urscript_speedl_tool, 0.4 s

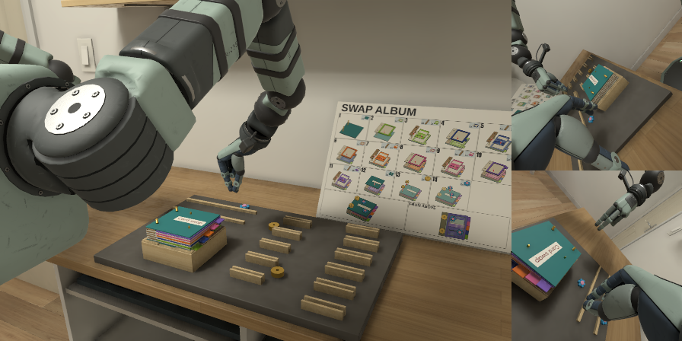R -60 335 861, 0 100 0, -81 0 58, 0, tips 13 33 104, 14 44 106, 5 37 62, -8 33 56. L -313 330 919, 1 100 0, -88 1 47, 81, tips 13 11 103, 20 -89 104, 5 -89 105, -8 -34 55. Base. Camera 470, -1 33 94, 100 3 0

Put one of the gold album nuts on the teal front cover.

speedl(in_tool([-0.027, -0.021, 0.025, 0.00, 0.00, -0.13]), a=5) # right
rq_move(247) # right
set_thumb([0.000, -0.028, 0.001]) # right
set_index([-0.004, 0.028, 0.004]) # right
set_middle([0.000, 0.000, 0.000]) # right
set_ring([0.000, 0.000, 0.000]) # right
speedl(in_tool([0.001, 0.001, 0.000, 0.00, 0.00, 0.00]), a=5) # left
rq_move(0) # left
set_thumb([0.000, 0.000, 0.000]) # left
set_index([0.000, 0.000, 0.000]) # left
set_middle([0.000, 0.000, 0.000]) # left
set_ring([0.000, 0.000, 0.000]) # left
set_base([0.000, 0.000, 0.000])
